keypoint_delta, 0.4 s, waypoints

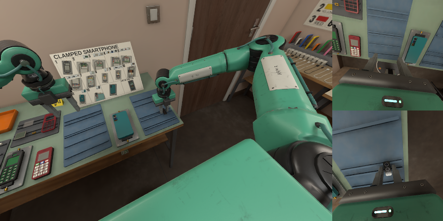R -11 525 467, 0 100 0, 90 0 43, 25. L -379 357 314, 0 100 0, 90 0 43, 58. Base. Camera 550, 0 75 66, 100 0 0

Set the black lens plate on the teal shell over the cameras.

R500500500512500505489500494 L501500500499500500499499500 B500499500
